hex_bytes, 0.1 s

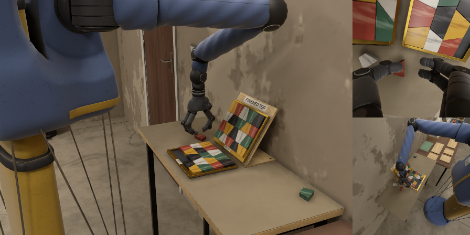R 83 610 1533, -1 100 -1, -85 -1 -52, 35, tips 0 -30 158, 15 28 160, -15 28 160. Base. Camera 669, -1 33 94, 100 4 0

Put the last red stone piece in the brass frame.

76E77180F80B8047D7C46800800800800800800800800800800800800
